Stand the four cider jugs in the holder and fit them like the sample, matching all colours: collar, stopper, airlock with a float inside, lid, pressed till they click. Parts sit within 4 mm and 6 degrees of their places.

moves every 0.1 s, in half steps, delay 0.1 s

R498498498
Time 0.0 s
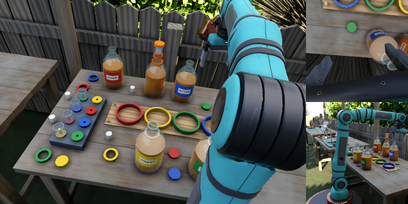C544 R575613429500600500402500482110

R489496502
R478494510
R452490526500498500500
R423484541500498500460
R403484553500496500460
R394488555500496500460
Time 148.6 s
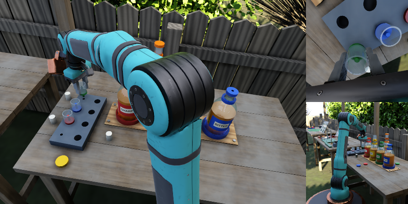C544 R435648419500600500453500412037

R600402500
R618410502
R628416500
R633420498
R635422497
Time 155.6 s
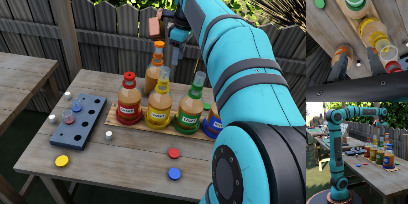C544 R526601414501600500454500411040

R384542588
R386546586
R389550583
R396558578
R410574569
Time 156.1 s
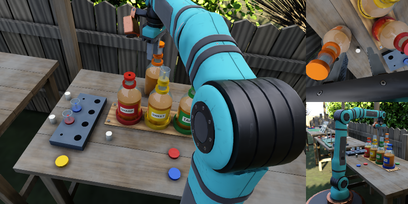C544 R504609431501600500454500411040

R424592557
R443612542
R460628529
R472640521
R479644516
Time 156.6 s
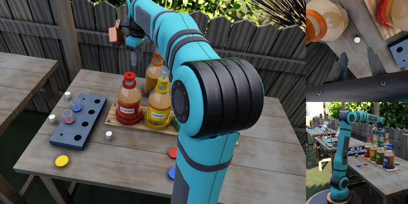C544 R491630442500600500454500411040

R482638511
R486624508
R491598504
R498568502
R500540500
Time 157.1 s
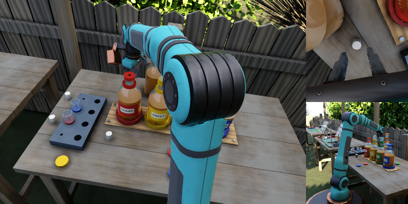C544 R488655444500600500454500411040

hold
hold
hold
hold
R500514498
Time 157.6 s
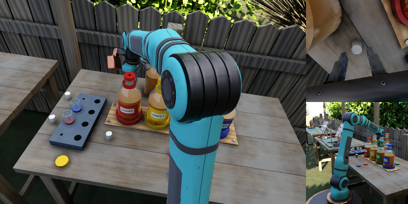C544 R488658444500600500454500411040

R502530498
R502534498
R502528500
R500514498
R500506498
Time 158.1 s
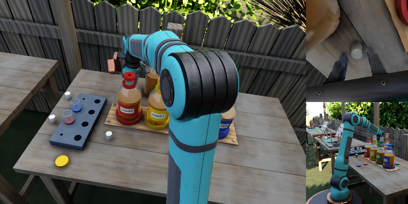C544 R488664444500600500454500411040

hold
R500498498500502500480
hold
hold
hold
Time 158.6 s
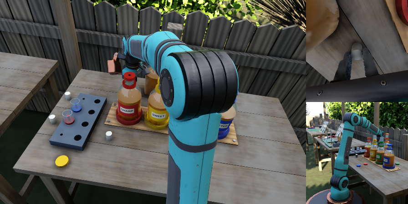C544 R488664444500600500453500412023

hold
R500498498500500500496
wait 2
R502484498
R502468498
R505438497
R507410495
R510382492
R514366488
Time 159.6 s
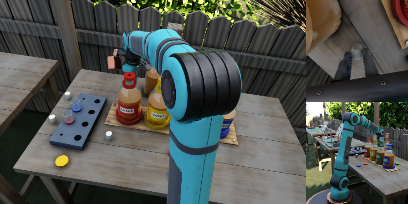C544 R489655444500600500453500412023

R517356485
R519352483
R524354480
R531360473
R546374462
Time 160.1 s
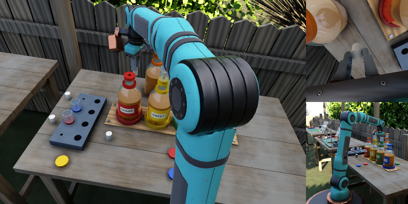C544 R492627441500600500453500412023

R563390449
R584412434
R598428423
R605438416
R608444412
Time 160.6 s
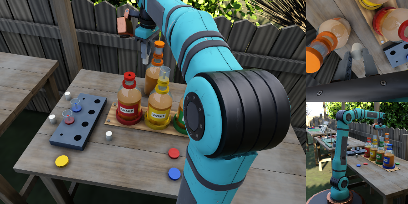C544 R506608430500600500453500411023

R610446411
R610448411
R612448411
R612448411
R612448411
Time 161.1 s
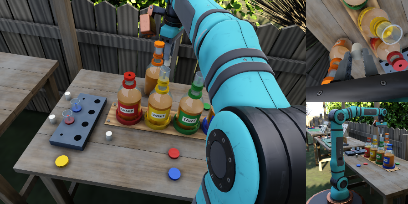C544 R528598413499600500454500411023

R610452413
R601460419
R587472429
R565486445
R543496463
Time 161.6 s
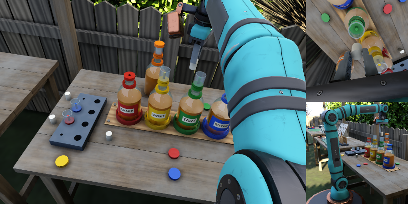C544 R547591398499600500453500411023

R524500480
hold
hold
hold
hold
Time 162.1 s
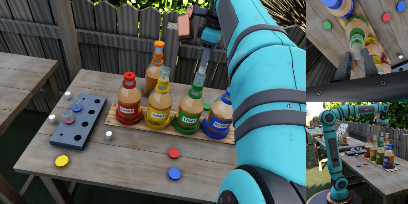C544 R552591394500600500453500412023

R500506498
R500514498
R500518498
R498520498
R498524498
R499528496
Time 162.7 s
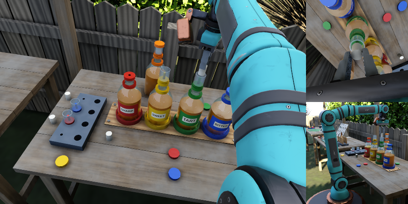C544 R552594394500600500453500412023

R500534498
R500534498
R500528498
R500518498
hold
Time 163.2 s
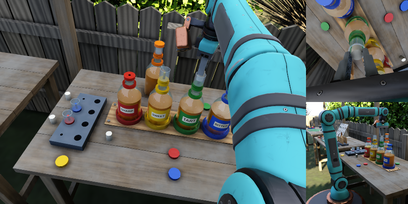C544 R552600394500600500453500412023

hold
hold
hold
R498498498500500500513
hold
hold
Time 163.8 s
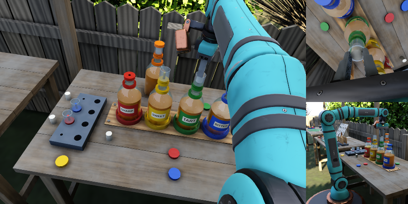C544 R552601394500600500453500412036

hold
R504494501
R509486506
R521476520
R538468538
R555474555
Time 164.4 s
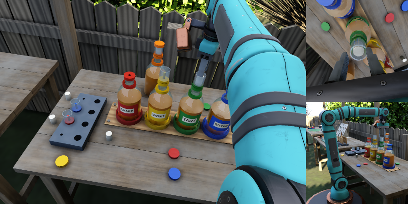C544 R553600395500600500453500412036

R565492565
R567526565500500500523
R560566560
R554598551
R544620545
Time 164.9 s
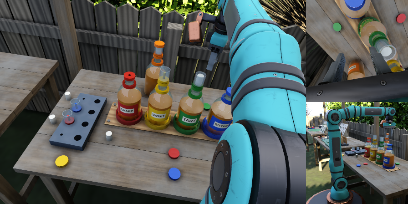C544 R565603408500600500453500411059

R540632538
R536638537
R536640535
R535640533
R535640533
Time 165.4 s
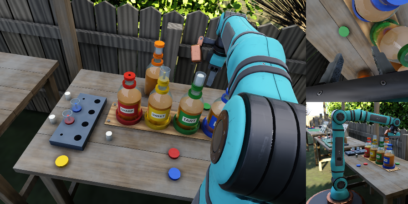C544 R573629417500600500453500412059

R533640533
R531634530
R527626528
R523606521
R515580515
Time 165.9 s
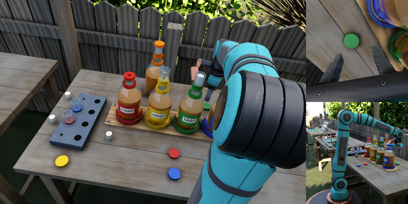C544 R580656423500600500453500412059

R509552508
hold
hold
hold
hold
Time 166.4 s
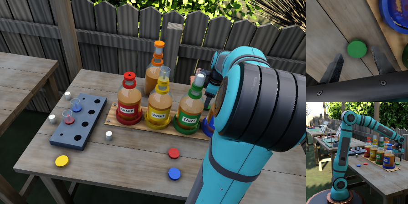C544 R581665425500600500453500412059

hold
R498518498
R498536498
R498542498
R500534500
hold
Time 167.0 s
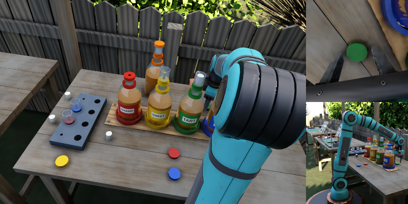C544 R581670425500600500453500411059

R498508498
hold
R498498498500500500472
hold
hold
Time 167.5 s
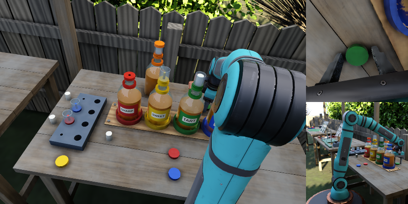C544 R581672425500600500453500411043

hold
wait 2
R496484497
R495466495
R490434490
R485406483
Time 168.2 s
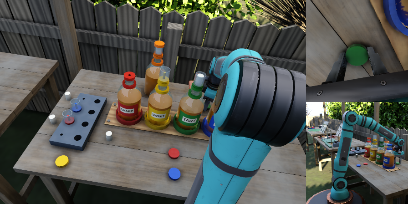C544 R581669424500600500453500411043

R478378478
R473362471
R469352468
R468350465
R466350463
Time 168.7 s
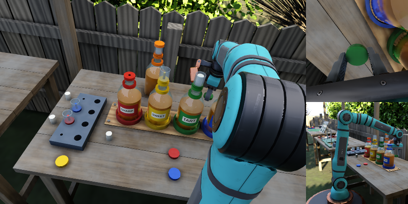C544 R577645420500600500454500411043

R464350463
R463350460
R461352458
R458354453
R452360450
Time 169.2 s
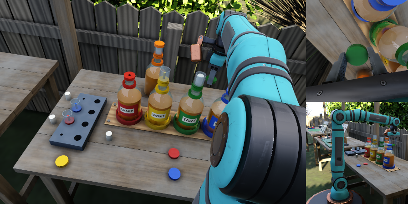C544 R570617413500600500454500411043

R444378441
R435402433
R430440426
R430474426
R444500441
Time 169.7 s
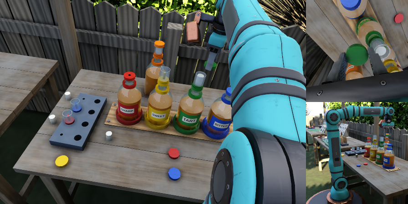C544 R558597401500600500453500411043

R459512456
R478510476
hold
hold
hold
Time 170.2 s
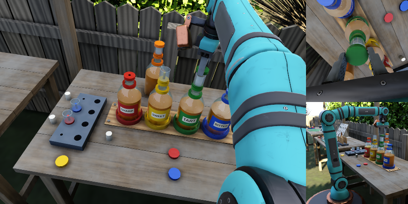C544 R552598394500600500453500411043

R498508498
R499516496
R499518496
R500514498
R500512498
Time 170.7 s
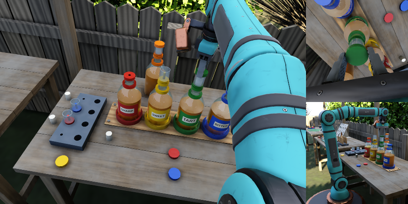C544 R552601394500600500453500411043

R500510498
hold
hold
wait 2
R500506498
R500514500
